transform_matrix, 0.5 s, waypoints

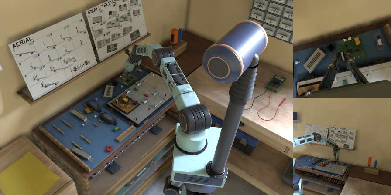R 456 -651 80, 36 -24 -90, -55 -84 0, 16. Base. Camera 126 856 1299, 9 -73 -68, -99 -14 1
matrix: 0.754 -0.549 0.361 0.456 -0.495 -0.836 -0.236 -0.651 0.432 -0.001 -0.902 0.080; gripper: 0.016
base: 0.000 0.000 0.000

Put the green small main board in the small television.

matrix: 0.757 -0.542 0.364 0.458 -0.489 -0.840 -0.233 -0.647 0.432 -0.001 -0.902 0.037
